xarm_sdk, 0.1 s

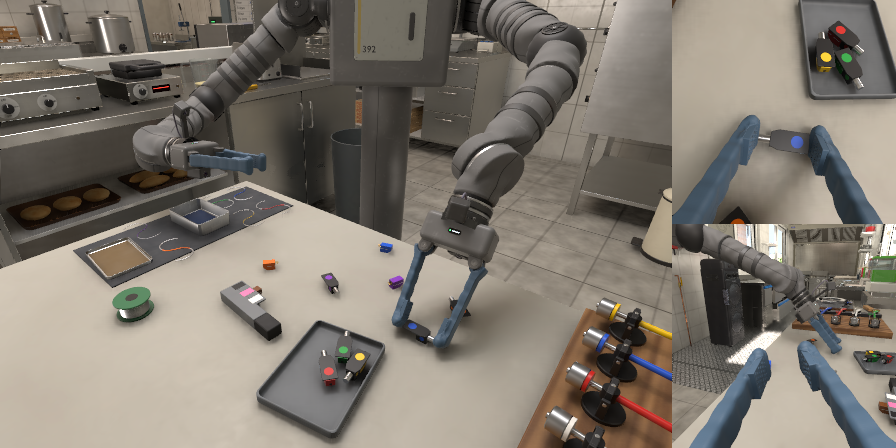R 541 -237 157, 26 96 0, 95 -26 17, 28. L 800 86 20, 55 -33 -77, -51 -86 0, 48. Camera 1241 33 415, -87 -13 -47, -15 99 -1
right.set_servo_cartesian([541.0, -236.9, 156.8, 89.5, -79.9, 165.2])
right.set_gripper_position(195)
left.set_servo_cartesian([799.5, 85.6, 20.2, -180.0, -39.9, -30.7])
left.set_gripper_position(332)

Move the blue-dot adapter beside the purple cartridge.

right.set_servo_cartesian([541.1, -236.8, 156.8, 89.5, -79.9, 165.2])
left.set_servo_cartesian([798.5, 84.4, 37.4, -180.0, -39.9, -30.9])
left.set_gripper_position(284)
